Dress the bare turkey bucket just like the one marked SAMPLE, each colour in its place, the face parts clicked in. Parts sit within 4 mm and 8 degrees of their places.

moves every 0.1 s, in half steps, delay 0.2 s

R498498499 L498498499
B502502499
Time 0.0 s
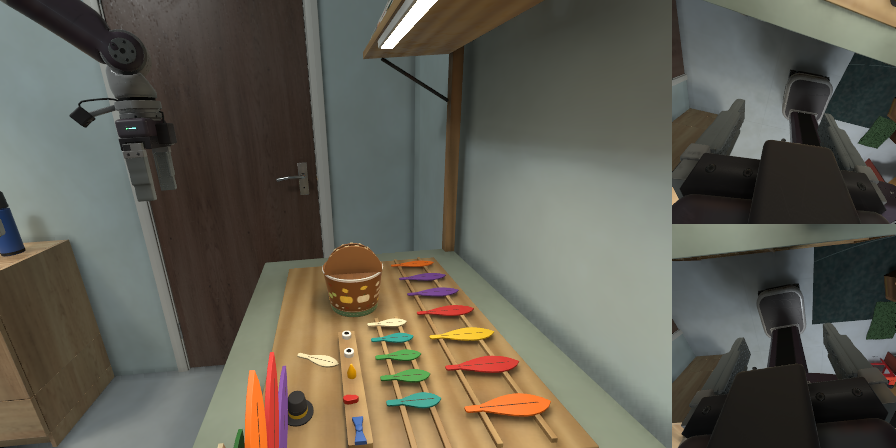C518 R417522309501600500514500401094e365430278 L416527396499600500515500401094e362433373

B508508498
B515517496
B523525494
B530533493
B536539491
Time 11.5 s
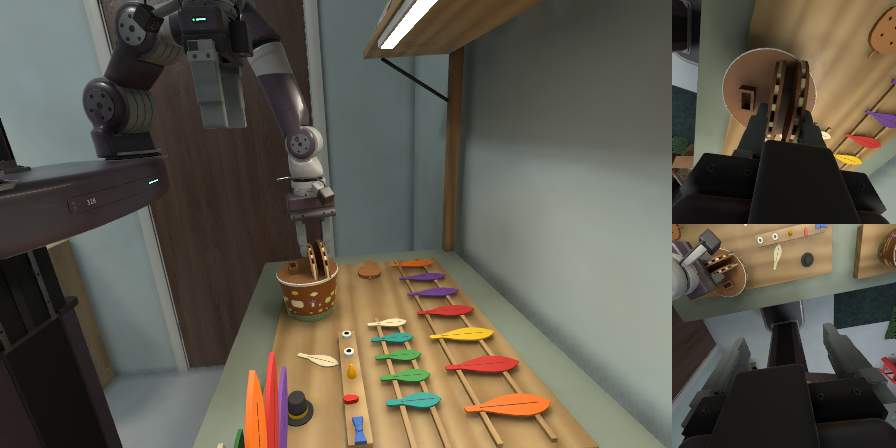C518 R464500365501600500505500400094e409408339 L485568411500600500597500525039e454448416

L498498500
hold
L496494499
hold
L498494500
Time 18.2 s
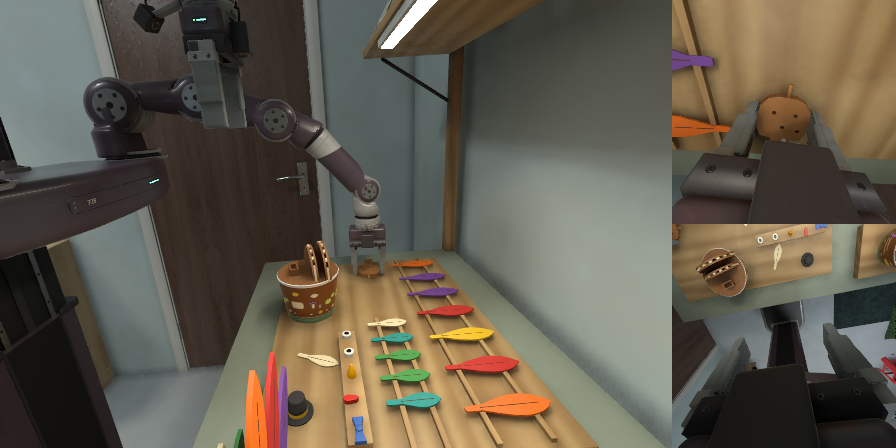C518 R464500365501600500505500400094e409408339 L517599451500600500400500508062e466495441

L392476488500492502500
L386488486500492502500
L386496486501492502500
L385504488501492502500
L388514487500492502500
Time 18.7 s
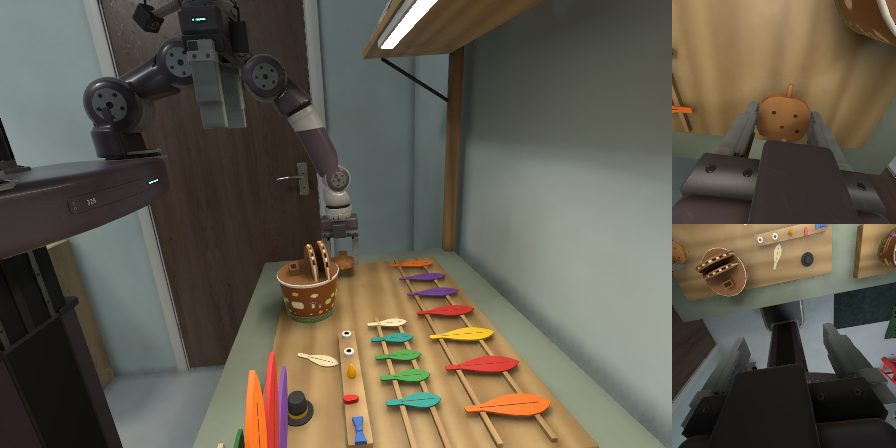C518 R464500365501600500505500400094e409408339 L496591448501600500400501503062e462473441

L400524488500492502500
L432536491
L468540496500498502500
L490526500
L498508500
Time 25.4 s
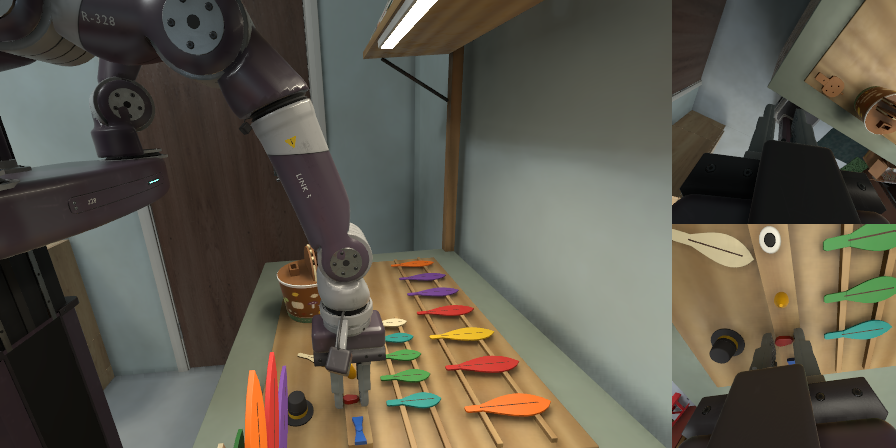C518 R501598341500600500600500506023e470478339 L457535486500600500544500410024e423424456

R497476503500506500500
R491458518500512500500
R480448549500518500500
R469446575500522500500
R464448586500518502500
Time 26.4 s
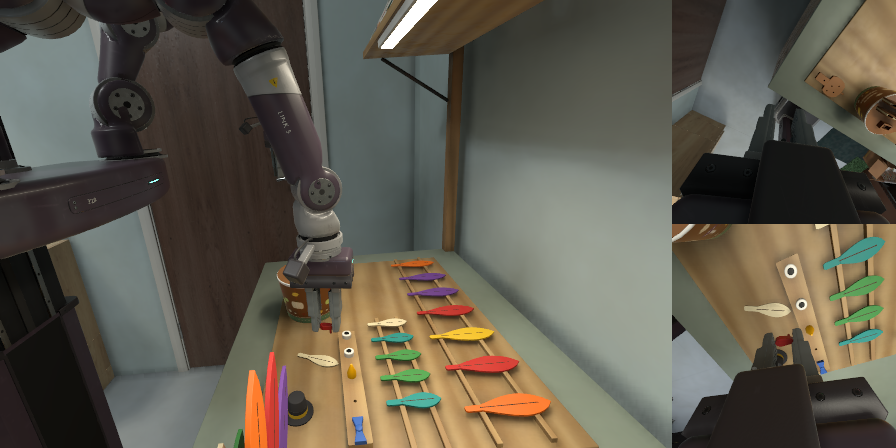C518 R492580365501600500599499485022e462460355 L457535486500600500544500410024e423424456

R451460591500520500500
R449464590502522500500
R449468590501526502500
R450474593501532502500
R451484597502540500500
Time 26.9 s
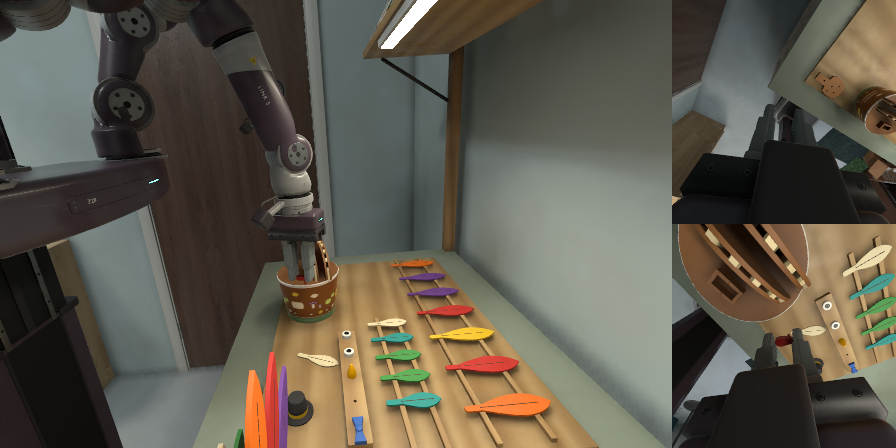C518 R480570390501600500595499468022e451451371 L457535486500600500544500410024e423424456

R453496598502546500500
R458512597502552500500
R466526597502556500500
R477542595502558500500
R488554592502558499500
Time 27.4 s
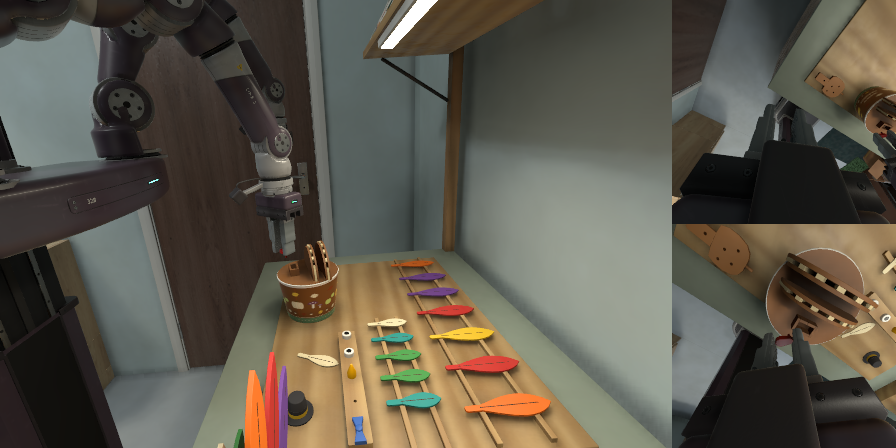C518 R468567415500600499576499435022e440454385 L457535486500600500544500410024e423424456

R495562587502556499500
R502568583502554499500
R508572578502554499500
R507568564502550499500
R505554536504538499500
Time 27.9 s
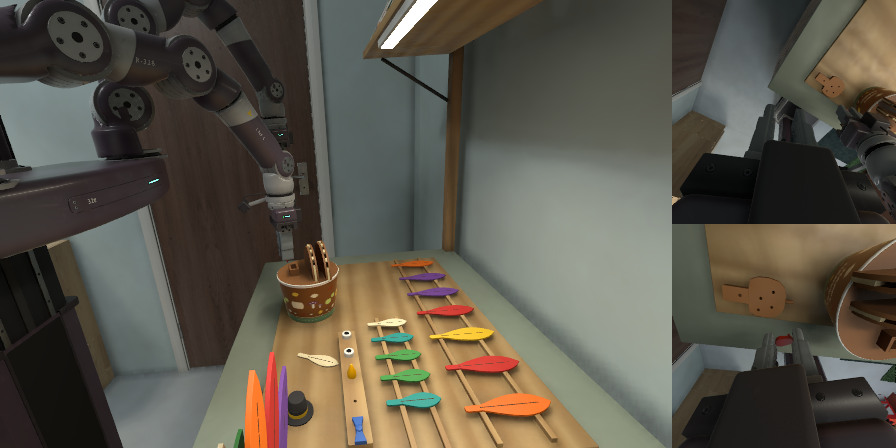C518 R466582440500600499533499406022e437478397 L457535486500600500544500410024e423424456

R502536515504524499500
R501516504
R498504500500502498500
hold
hold
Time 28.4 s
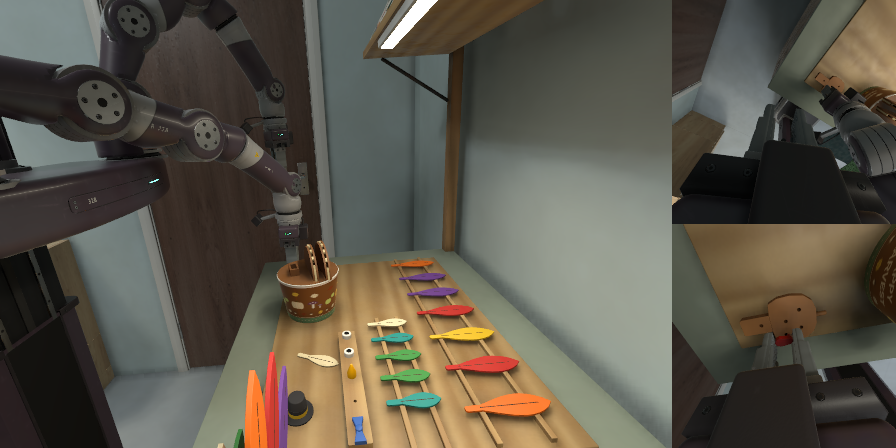C518 R467594449499600500504500400022e435502398 L457535486500600500544500410024e423424456

hold
R499498498
Re501496502 Le501500502
R497498497
R492500498500498500500
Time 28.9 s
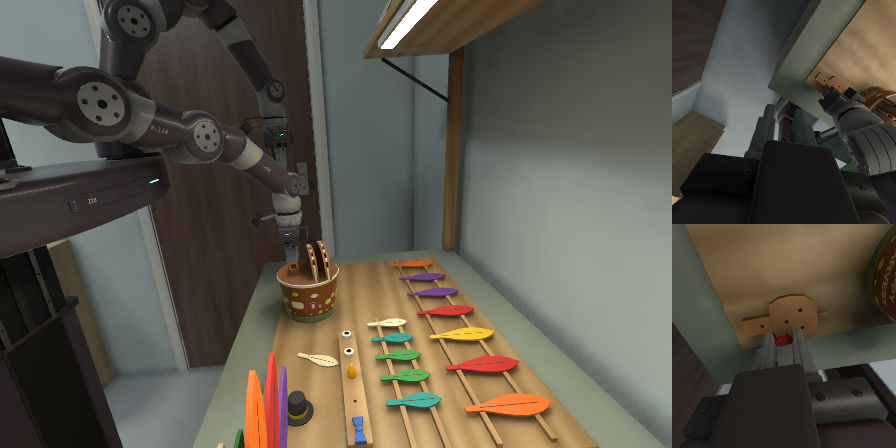C518 R467594449500600500504500400022e435503398 L457535486500600500544500410024e423424456

R489500501500496500500
R489502501500496500500
hold
R497500497
R499502498
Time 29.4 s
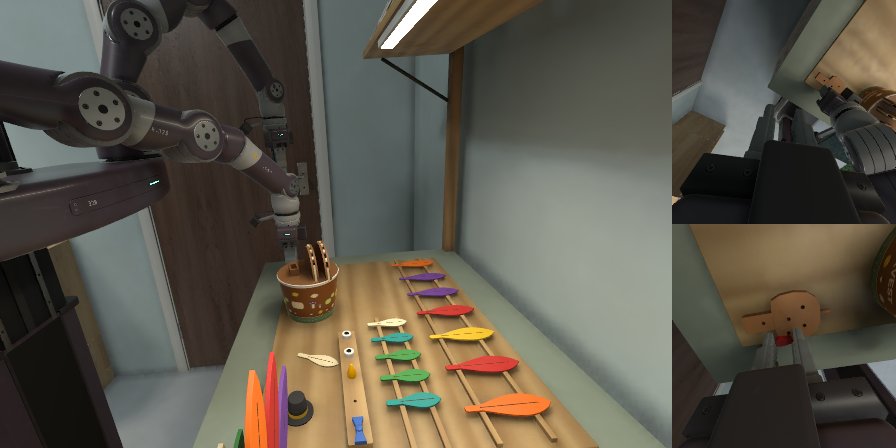C518 R466595450500600500506500400022e434502399 L457535486500600500544500410024e423424456

hold
R499502498
hold
R497500497
R497500497
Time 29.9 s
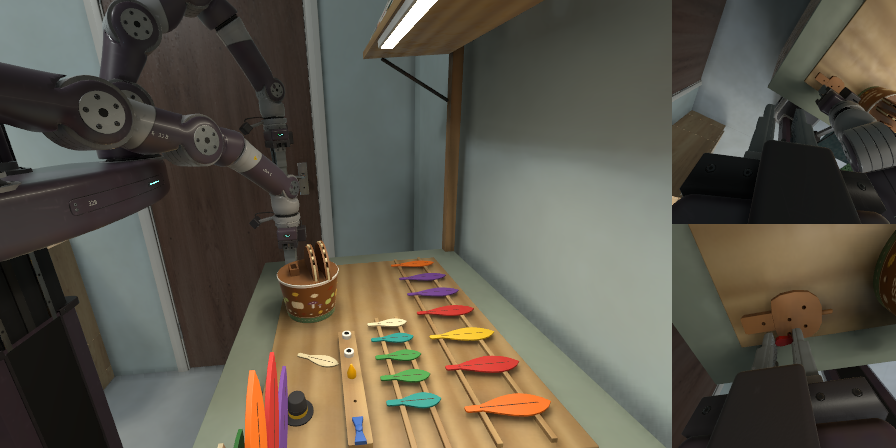C518 R466596450500600500506500400022e434504399 L457535486500600500544500410024e423424456

hold
R499502498
R499504498
R497508495
R495508495
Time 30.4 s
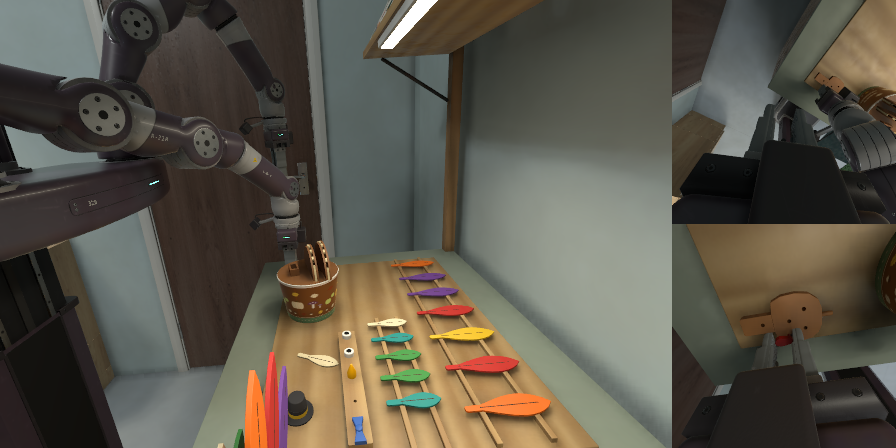C518 R466597450500600500506500400022e434505399 L457535486500600500544500410024e423424456

R497504495
R495504495
R499498498
R499496498
hold
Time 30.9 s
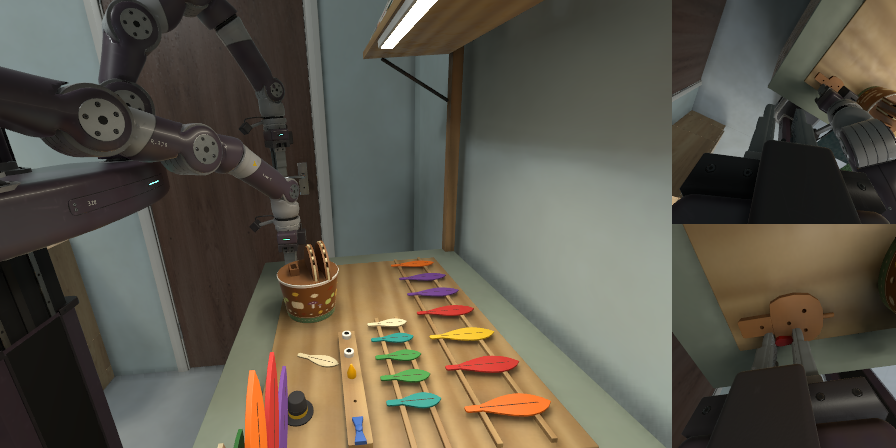C518 R466598450500600500506500400022e434508398 L457535486500600500544500410024e424424456

hold
hold
hold
R497498497500500500510
R497498497500500500505
R497494497
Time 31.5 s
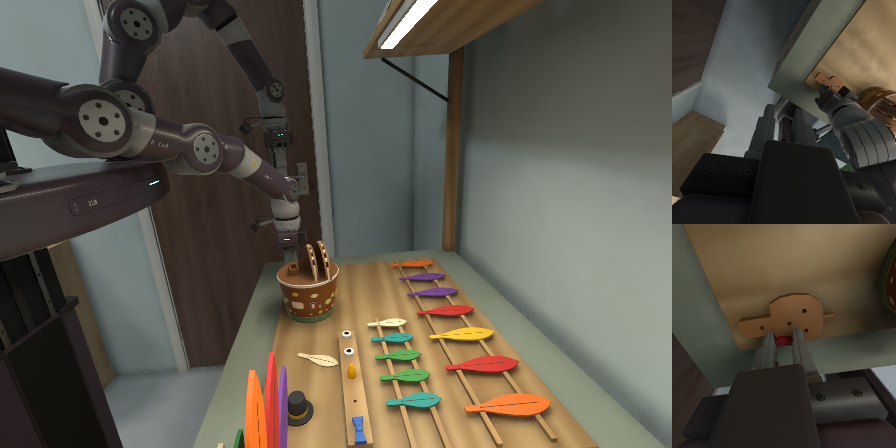C518 R466598450500600500506500400025e434508398 L457535486500600500544500410024e423424456

R499474496500498500500
R500452490500494500524
R502428474500488498500
R505412454500482500500
R507404440500480500500
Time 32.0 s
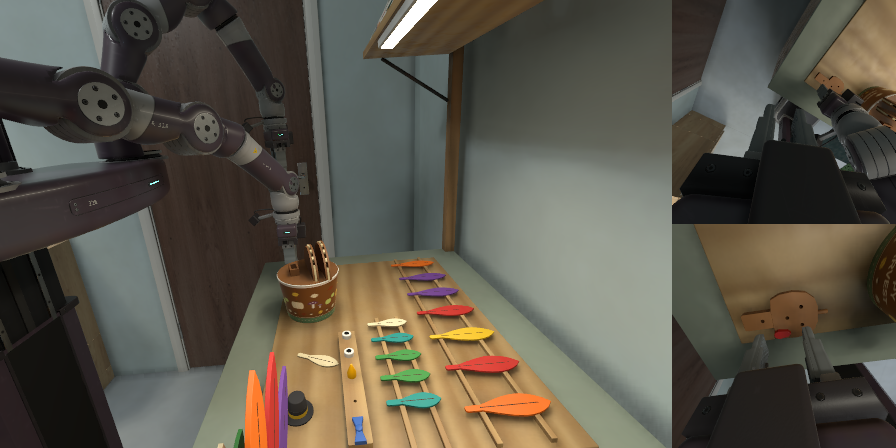C518 R466592449500600500509500400052e435499400 L457535486500600500544500410024e423424456

R505408431500480502500
R507416421498480501500
R509430412498480501500
R514452402498482501500
R518470395498486501500
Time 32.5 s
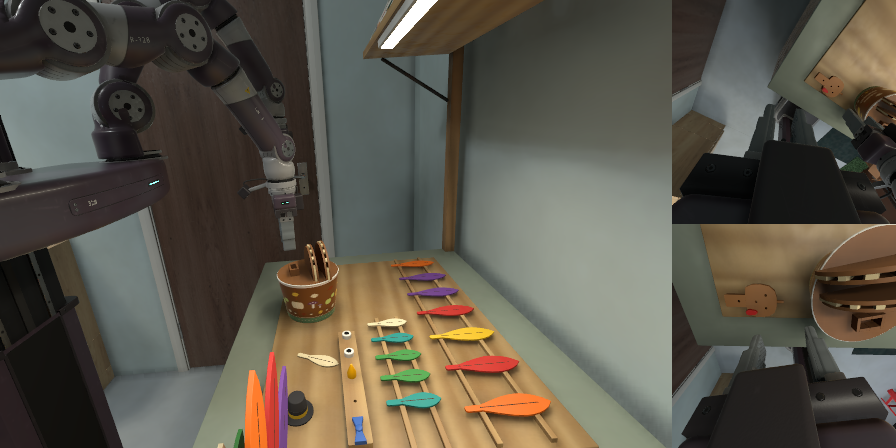C518 R468569432501600501527501404051e438464394 L457535486500600500544500410024e423424456

R521490392498490500500
R524504393
R528514394498500500500
R530518394498504501500
R533524393498508501500
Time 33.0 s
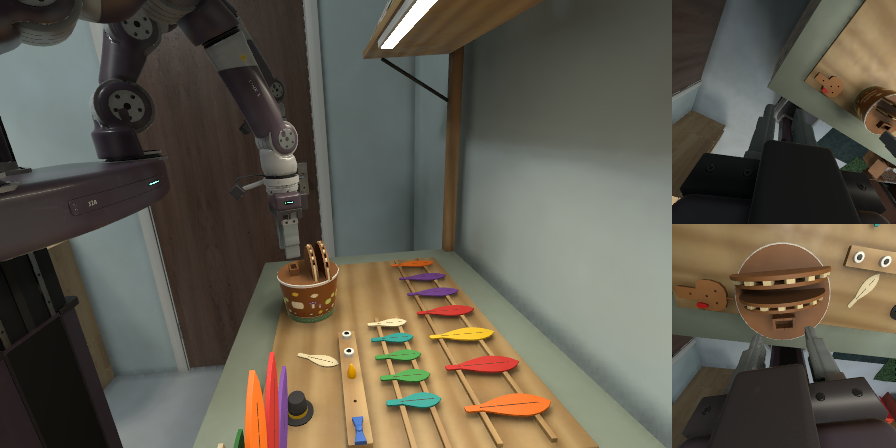C518 R474565405501600501536501407051e444449380 L457535486500600500544500410024e423424456

R534526395498512500500
R534526397498514500500
R536526398499514498500
R536528398499514498500
R538530398500516500500
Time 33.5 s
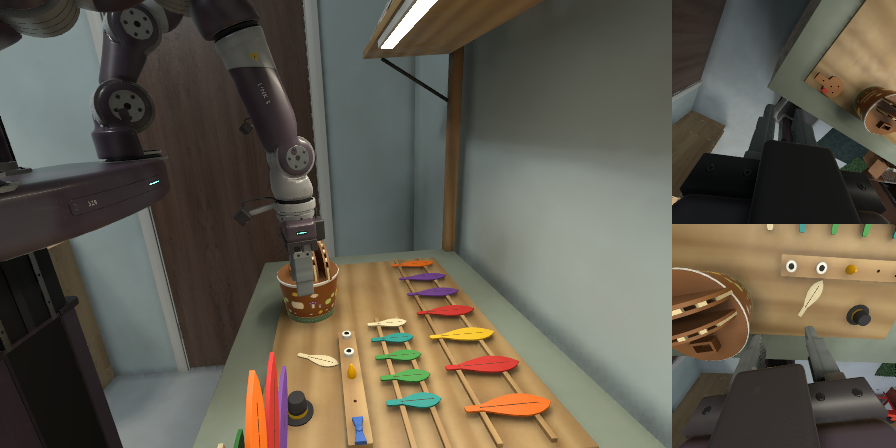C518 R483572377500600501527501404051e455451365 L457535486500600500544500410024e423424456

R539530399500516500500
R539528399499516498500
R539528399499516498500
R539530399498516500500
R540530403498512500500
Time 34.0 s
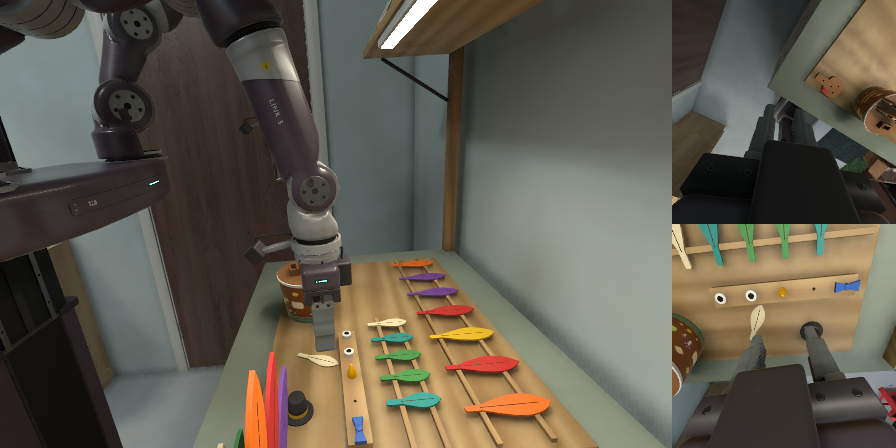C518 R493580351500600501513501401051e465457347 L457535486500600500544500410024e423424456

R539532409499510498500
R527536432
R513536462499500498500
R506522483
hold
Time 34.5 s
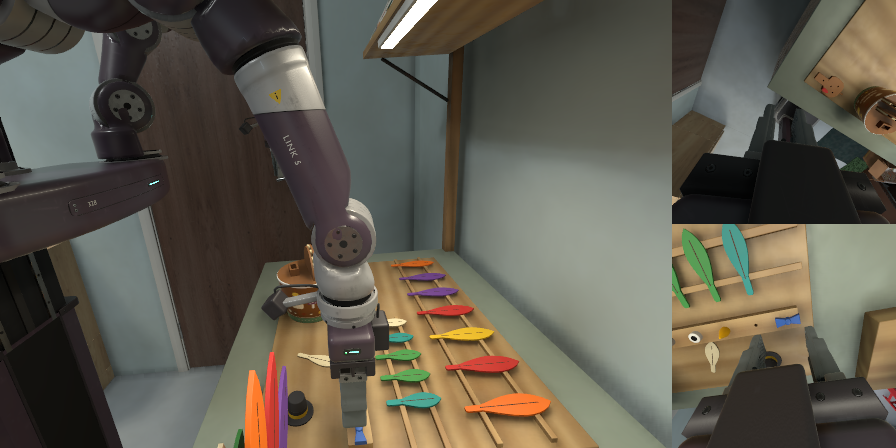C518 R502589329500600501504501400051e470468331 L457535486500600500544500410024e423424456

hold
R498498500500500500500
hold
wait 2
R499498496 B500501500
R500498492 B500503500
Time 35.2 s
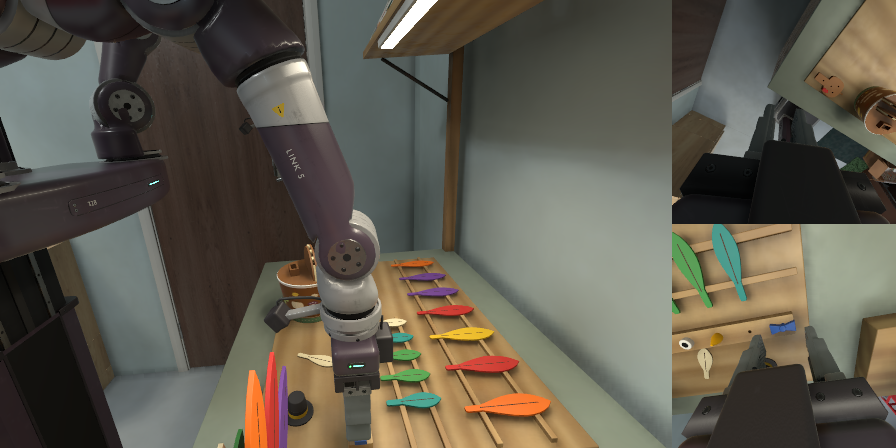C518 R502591328500600500505500400051e471471329 L457535486500600500544500410024e423424456

R499498487 B500506500
R498498483 B500509500
R498498481 B500511500
R501498478 B500512500
R500498473 B500514500
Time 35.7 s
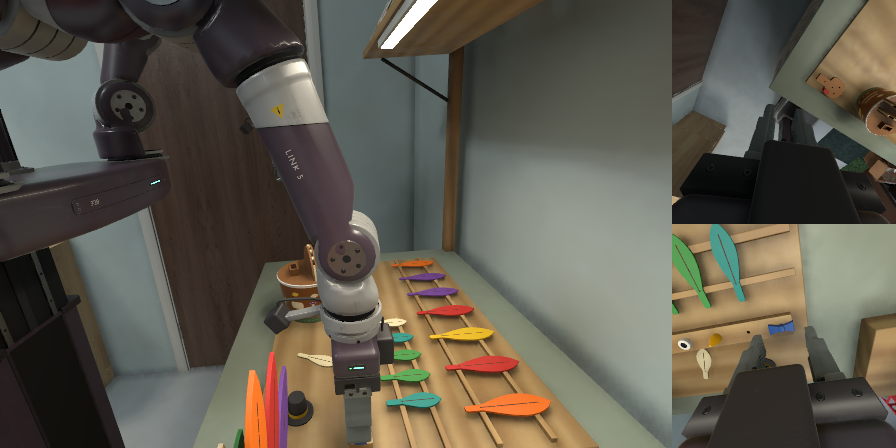C518 R502591328500600500505500400051e470471330 L457535488500600500544500410024e423424458

R499498471 B500515499
R499498469 B500515499
R499498469 B500515500
R499500469 B500516500
R499500471 B500515500
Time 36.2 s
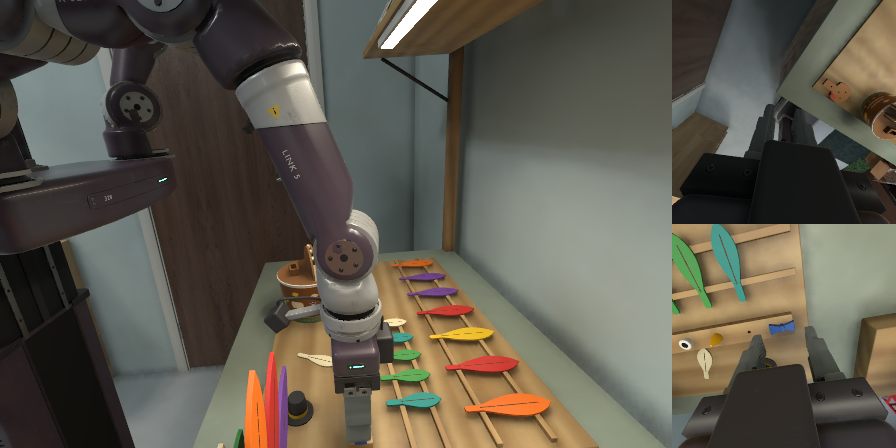C518 R503591328500600500505500400051e470471332 L457535495500600500543500410024e423424466

R500498473 B500514500
R500498475 B500512500
R499498477 B500511499
R498498481 B500509500
R499498487 B500506500
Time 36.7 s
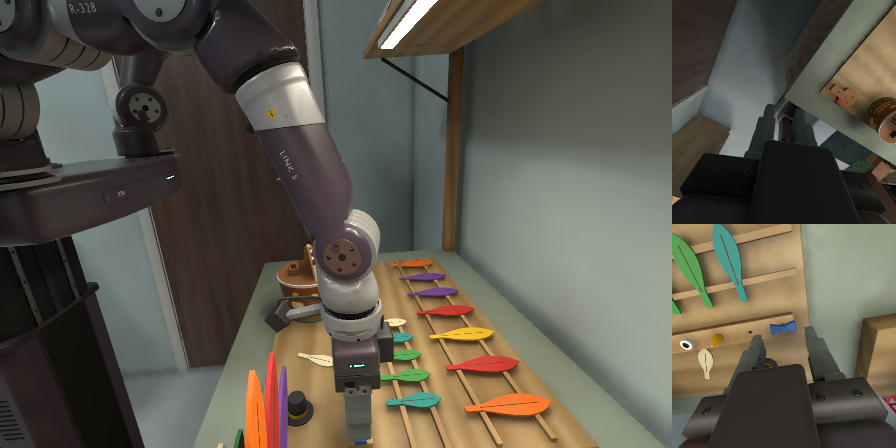C518 R502591328500600500505500400051e469472335 L456535503500600500543500410024e423424473

R499498494 B500504500
R499500496
hold
hold
hold
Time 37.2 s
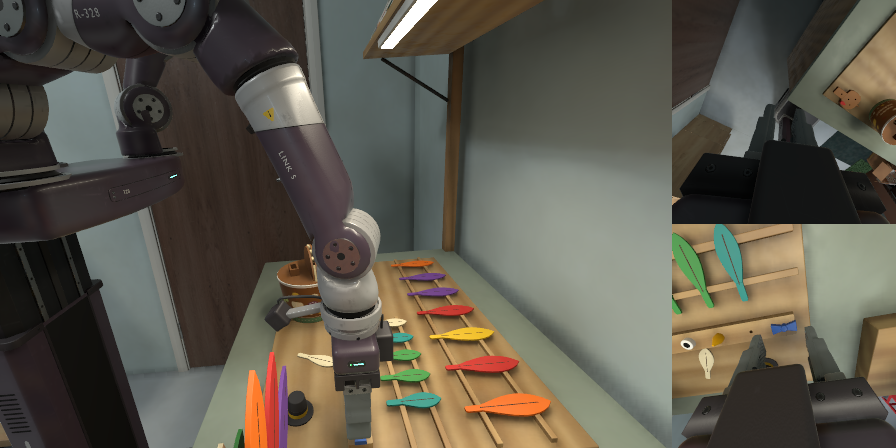C518 R502591328500600500505500400051e468473336 L456535506500600500543500410024e423424476

hold
R498500500
R496510499
R496520499
R496526499
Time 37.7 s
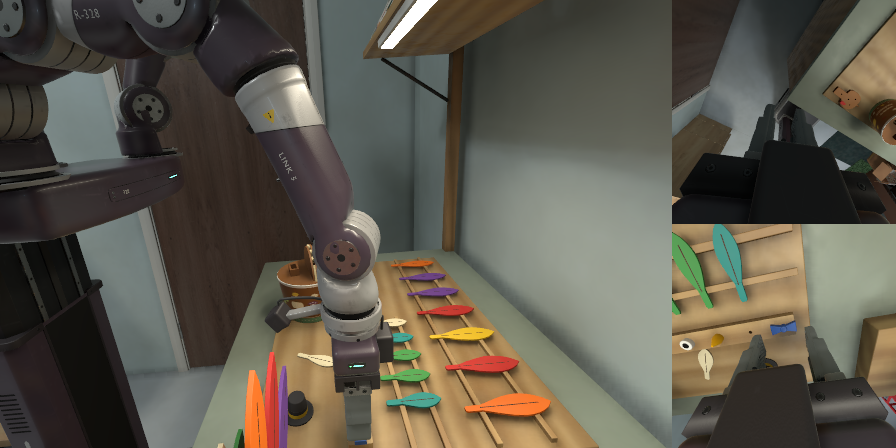C518 R502591328500600500505500400051e468473336 L456535506500600500543500410024e423424476

R498526500
R498518500
R500508500500500500460
R498504500500500500460
R498500500500500500460
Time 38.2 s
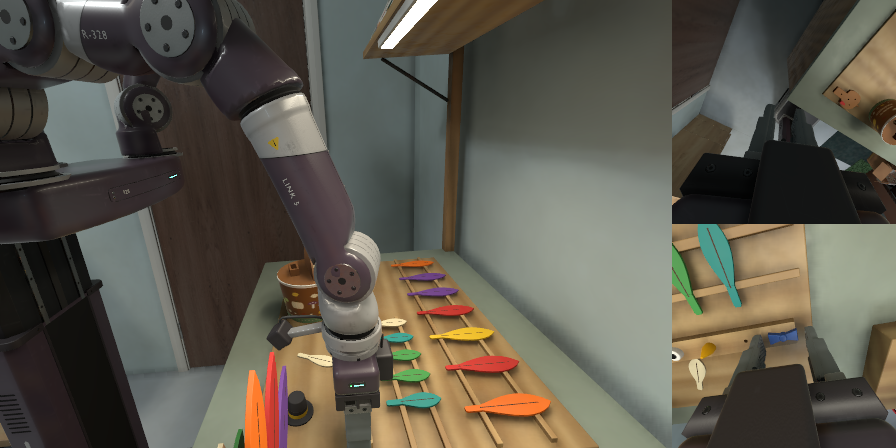C518 R502597328500600500505500400051e469478336 L456535506500600500543500410024e423424476

R498498500500500500490
R498496500500500500490
R497480503500504498490
R497462514500508498500
R490450543500514500500
R484446572500516502500
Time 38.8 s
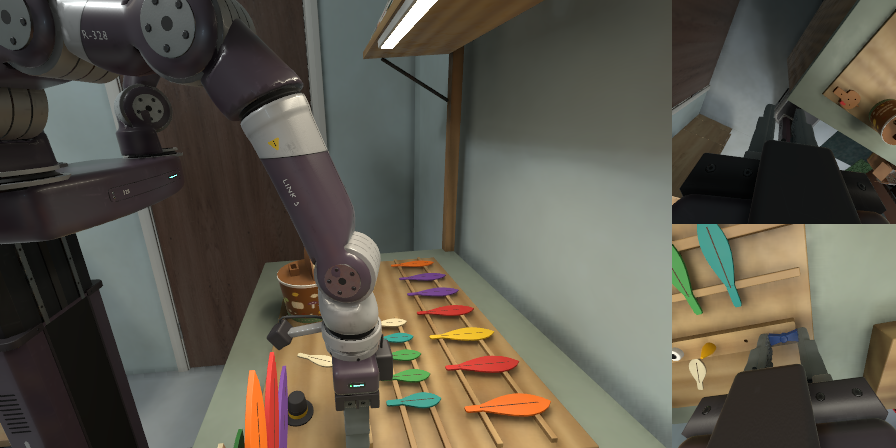C518 R502596328500600500504500400035e469477336 L456535506500600500543500410024e423424476

R483444588500514502500
R479446594500510502500
R477446593502508500500
R477448593502508500500
R477448593501508502500
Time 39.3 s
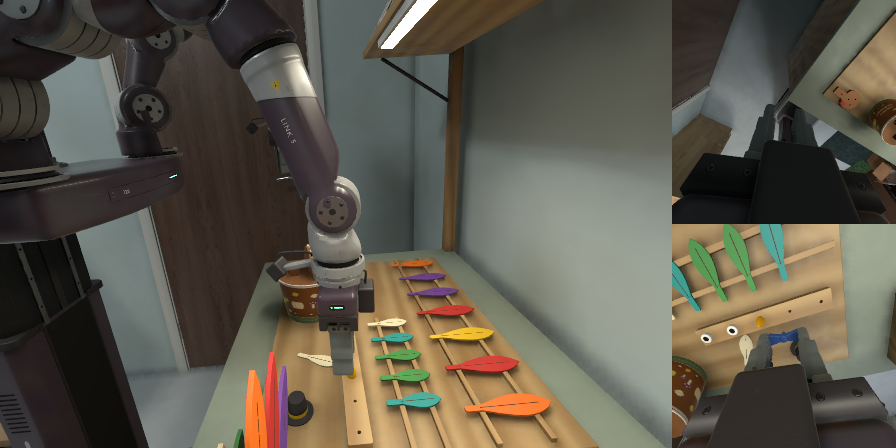C518 R499582347501600499492499400035e467463349 L456535506500600500543500410024e423424476

R475450593501508502500
R473450592502510500500
R473452594502514500500
R470452596501516502500
R469454595501520502500
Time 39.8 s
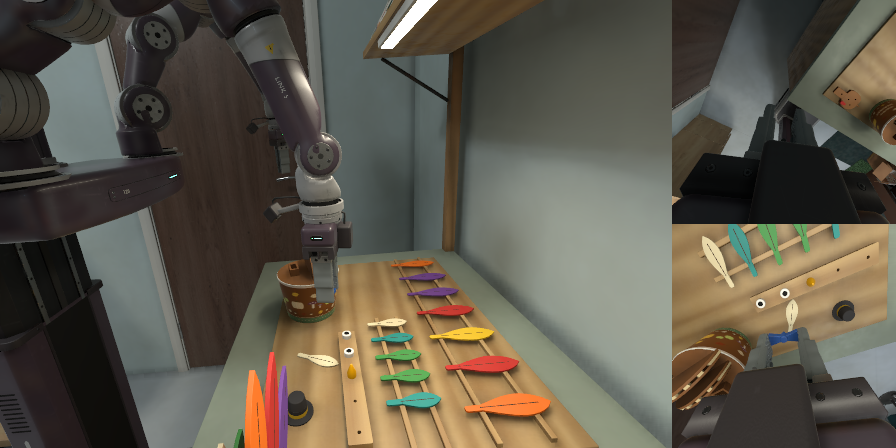C518 R493569372501600499484500401035e460450366 L456535506500600500543500410024e423424476

R467458595502526500500
R464464596500532500500
R462476598500540502500
R460488597502548500500
R460510595502556500500
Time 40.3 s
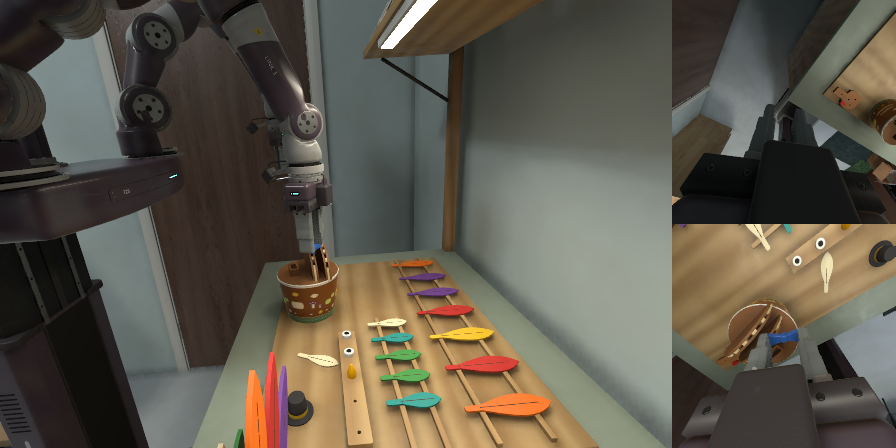C518 R485558398501600499463500407035e450442381 L456535506500600500543500410024e423424476

R461532593502560500500
R466550588502558500500
R473560584502554499500
R478566581502548499500
R481572580502542499500
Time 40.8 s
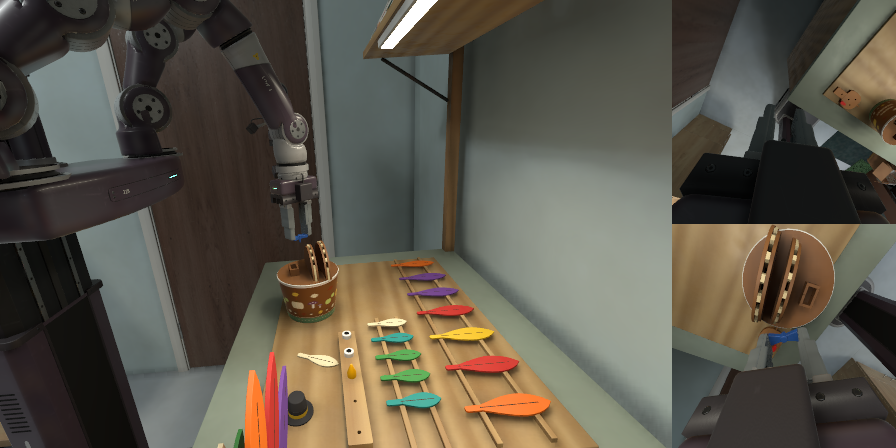C518 R476562424500600499423499436035e445449397 L456535506500600500543500410024e423424476

R482572580502540499500
R486572581502538499500
R489572580502538499500
R490568574502538499500
R493556552502532499500
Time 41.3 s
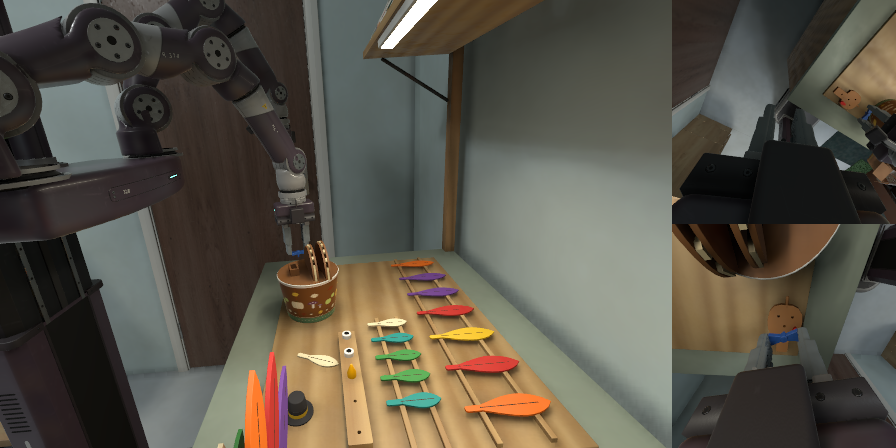C518 R472581445500600499404499471035e442471411 L456535506500600500543500410024e423424476

R498542526502524499500
R498522510502514499500
hold
hold
hold
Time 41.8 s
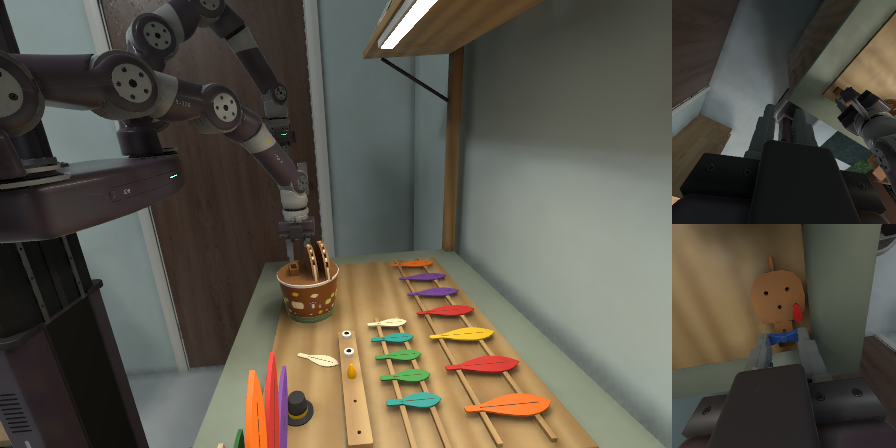C518 R471594457500600499400500496035e440490416 L456535506500600500543500410024e423424476

R499500498
R499504498500502500500
R499506498
R499504498
R499502498
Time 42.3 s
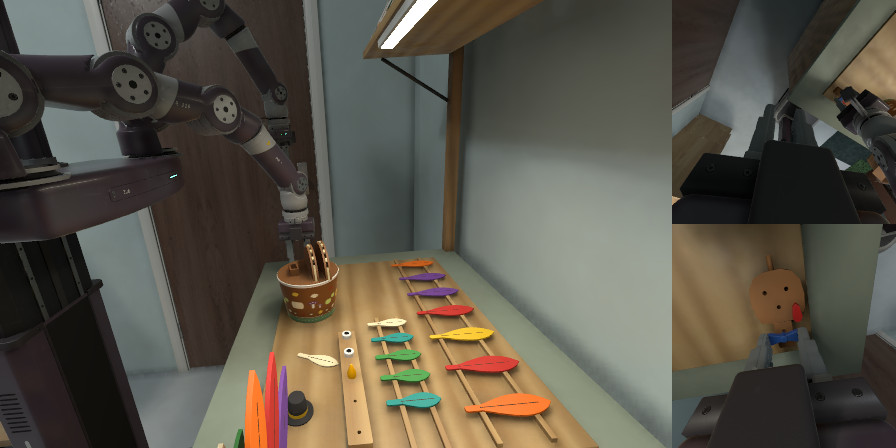C518 R471595457500600500400500497035e440491416 L456535506500600500543500410024e423424476

R499502498
R499502498
hold
R499500498
R497500497
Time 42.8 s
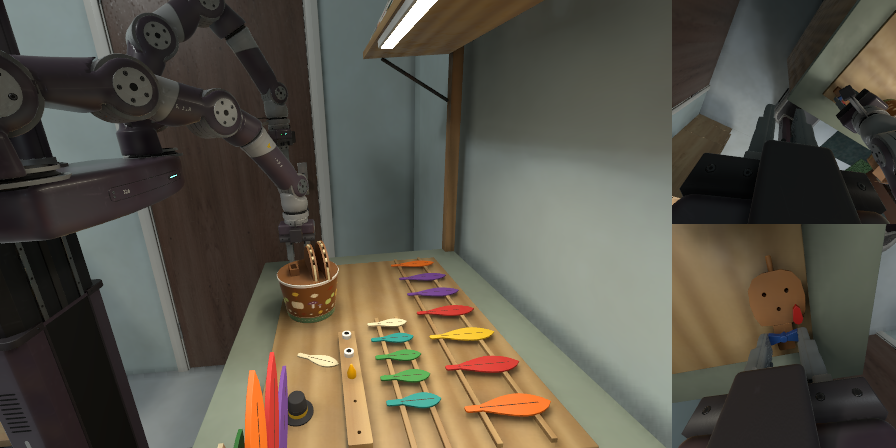C518 R471596457500600500400500497035e440492416 L456535506500600500543500410024e423424476

R497504497
R498506500
R499508498
R499508498
R499498498
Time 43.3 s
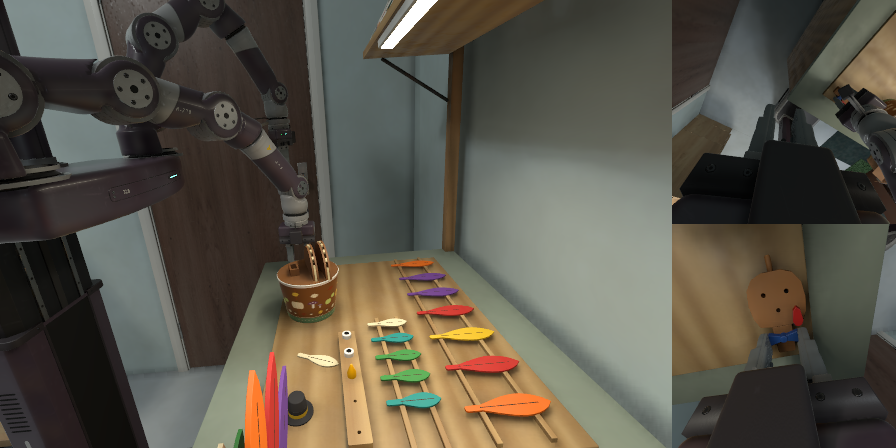C518 R471598457500600500400500497035e439493416 L456535506500600500543500410024e423424476

hold
hold
hold
hold
hold
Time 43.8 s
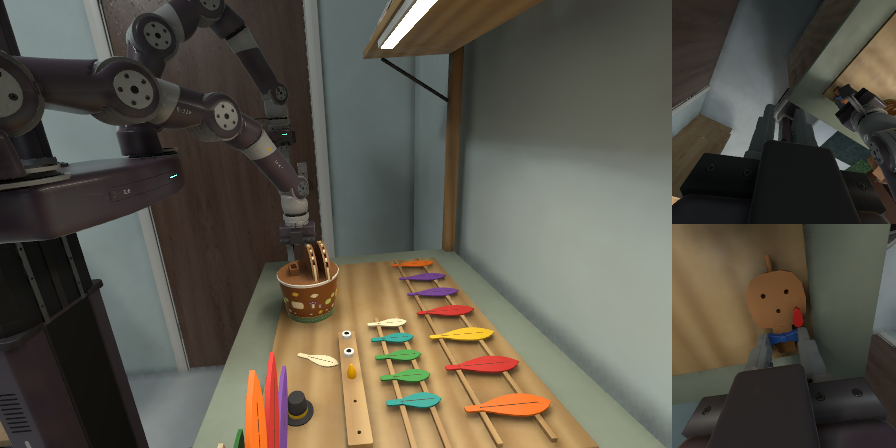C518 R471598457500600500400500497035e440494416 L456535506500600500543500410024e423424476

R499498498500500500510
R499498498500500500505
hold
hold
hold
R499482496500496500500
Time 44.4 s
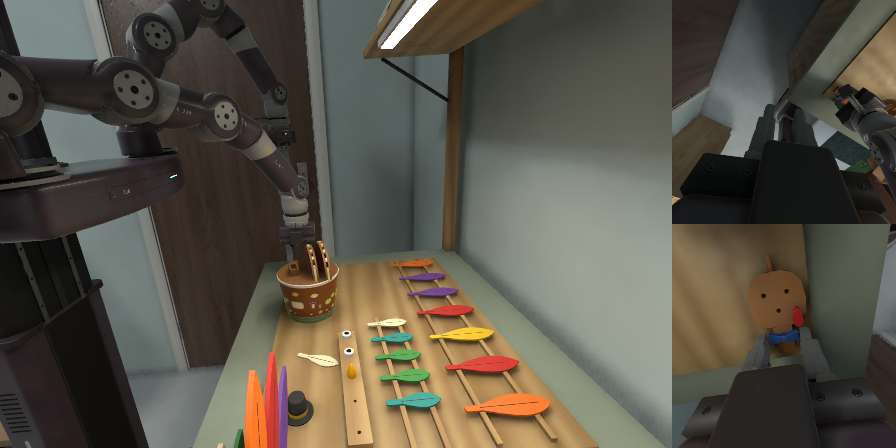C518 R471598457500600500400500497040e440494416 L456535506500600500543500410024e423424476

R500462492500492500500
R506442475500486500500
R514428450500478500500
R520420433500476500500
R520420425500478500490
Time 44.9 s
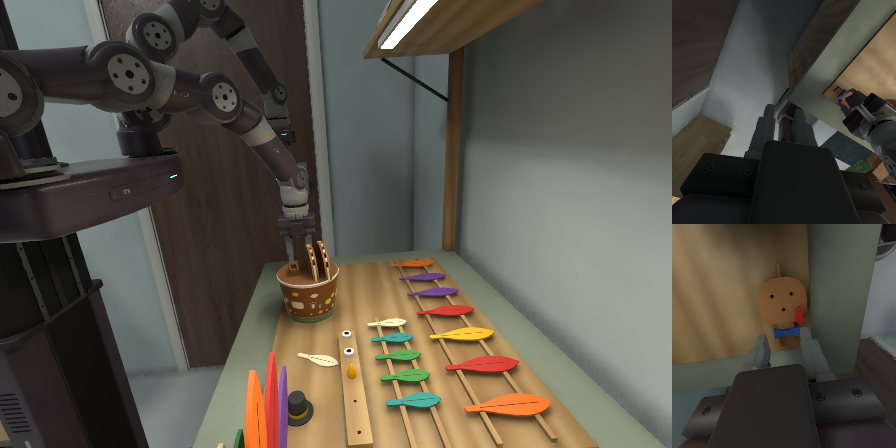C518 R472589454500600500401500489040e441485415 L456535506500600500543500410024e423424476

R521420421500480502500
R521424421498480501500
R522430417498478501500
R523432415498474501500
R522440409498470501500
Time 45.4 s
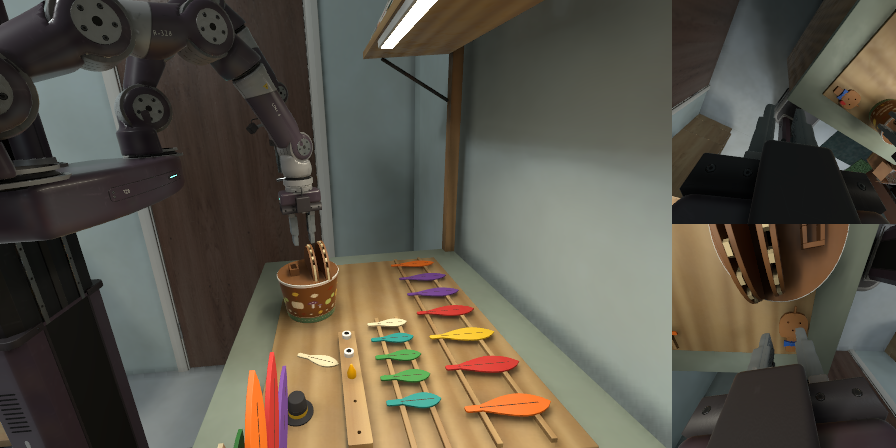C518 R478569434500600501405501469030e445460404 L456535506500600500543500410024e423424476

R524448403498468500500
R523466397498464500500
R522486394498458501500
R524508395500458502500
R525526397500460502500
